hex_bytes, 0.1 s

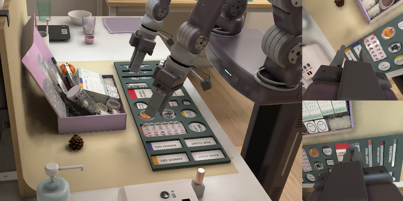R -10 589 1168, -29 95 -13, -30 4 95, 13. L 59 543 838, -34 94 -10, 46 25 85, 48. Base. Camera 674, 5 52 85, 100 -9 0

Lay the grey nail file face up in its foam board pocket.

7F48138067F17B9825E437E17E48067D57BF79F7E6800800800
